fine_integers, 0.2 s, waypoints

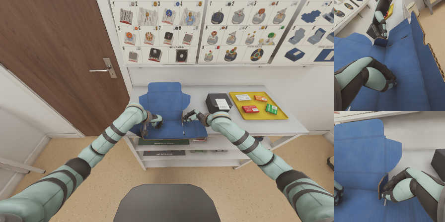R 482 -102 48, 4 74 -67, 98 -17 -13, 2, tips 13 32 105, 17 47 106, 3 47 105. L 453 51 15, 0 0 -100, -58 82 0, 0, tips 13 -33 104, 18 -45 105, 4 -45 105. Base. Head 0 45. Camera 113 1 549, 65 0 -76, 0 -100 0
48223,-10189,4812,-18963,-15019,-7167,224,1252,3172,10479,1750,4650,10568,346,4662,10481,45256,5118,1458,-9549,29923,-8,0,1302,-3348,10390,1786,-4481,10474,384,-4532,10486,0,0,0,5,7801

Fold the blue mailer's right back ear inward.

48348,-12770,5535,-18756,-14734,-6610,268,1248,3177,10490,1838,4760,10548,344,4637,10531,45334,5035,573,-9572,29919,2,303,1202,-3097,10490,1791,-4687,10543,372,-4708,10570,8,3,2,8,7800
